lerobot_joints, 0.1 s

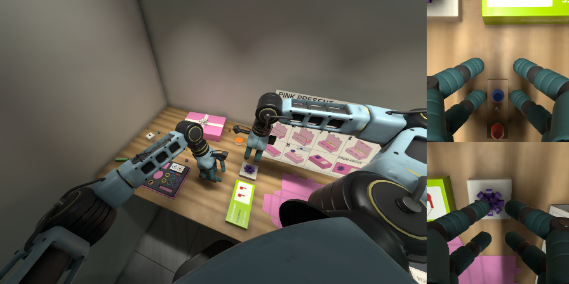R joints 96 92 -101 133 -94 86 -88, 337 -331 108, 0 1 -100, 64 -77 -1, 13, tips 19 -15 131, 19 14 131, -19 15 131, -19 -15 131. L joints 65 -10 -78 66 84 -84 22, 357 -186 57, -33 -28 -90, -65 76 0, 27, tips 19 22 130, 19 -21 131, -19 -21 131, -19 21 131. Torso joints 648. Base. Head -29 49. Camera 122 -40 565, 58 -31 -75, -48 -88 0
{"right_j1.pos": 95.6, "right_j2.pos": 92.0, "right_j3.pos": -101.1, "right_j4.pos": 133.4, "right_j5.pos": -93.8, "right_j6.pos": 85.7, "right_j7.pos": -88.5, "right_grip.pos": 12, "right_thumb_x.pos": 18.6, "right_thumb_y.pos": -14.9, "right_thumb_z.pos": 130.9, "right_index_x.pos": 18.6, "right_index_y.pos": 14.4, "right_index_z.pos": 130.8, "right_middle_x.pos": -18.6, "right_middle_y.pos": 15.1, "right_middle_z.pos": 131.1, "right_ring_x.pos": -18.6, "right_ring_y.pos": -14.8, "right_ring_z.pos": 130.8, "left_j1.pos": 64.6, "left_j2.pos": -10.3, "left_j3.pos": -77.5, "left_j4.pos": 65.9, "left_j5.pos": 84.0, "left_j6.pos": -84.2, "left_j7.pos": 22.0, "left_grip.pos": 24, "left_thumb_x.pos": 18.6, "left_thumb_y.pos": 22.2, "left_thumb_z.pos": 130.5, "left_index_x.pos": 18.6, "left_index_y.pos": -20.9, "left_index_z.pos": 130.8, "left_middle_x.pos": -18.6, "left_middle_y.pos": -21.0, "left_middle_z.pos": 130.8, "left_ring_x.pos": -18.6, "left_ring_y.pos": 21.0, "left_ring_z.pos": 130.8, "t1.pos": 647.5, "forward.pos": 0.0, "left.pos": 0.0, "turn_left.pos": 0.0, "pan.pos": -28.7, "tilt.pos": 48.7}

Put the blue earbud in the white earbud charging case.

{"right_j1.pos": 95.6, "right_j2.pos": 92.0, "right_j3.pos": -101.1, "right_j4.pos": 133.4, "right_j5.pos": -93.8, "right_j6.pos": 85.7, "right_j7.pos": -88.5, "right_grip.pos": 12, "right_thumb_x.pos": 18.6, "right_thumb_y.pos": -14.2, "right_thumb_z.pos": 130.8, "right_index_x.pos": 18.6, "right_index_y.pos": 13.7, "right_index_z.pos": 130.8, "right_middle_x.pos": -18.6, "right_middle_y.pos": 15.0, "right_middle_z.pos": 131.2, "right_ring_x.pos": -18.6, "right_ring_y.pos": -14.7, "right_ring_z.pos": 130.8, "left_j1.pos": 63.7, "left_j2.pos": -10.4, "left_j3.pos": -78.1, "left_j4.pos": 65.0, "left_j5.pos": 83.4, "left_j6.pos": -83.3, "left_j7.pos": 21.1, "left_grip.pos": 24, "left_thumb_x.pos": 18.6, "left_thumb_y.pos": 22.3, "left_thumb_z.pos": 130.9, "left_index_x.pos": 18.6, "left_index_y.pos": -21.5, "left_index_z.pos": 130.6, "left_middle_x.pos": -18.6, "left_middle_y.pos": -21.6, "left_middle_z.pos": 130.6, "left_ring_x.pos": -18.6, "left_ring_y.pos": 21.5, "left_ring_z.pos": 130.7, "t1.pos": 647.6, "forward.pos": 0.0, "left.pos": 0.2, "turn_left.pos": 0.0, "pan.pos": -28.6, "tilt.pos": 48.7}
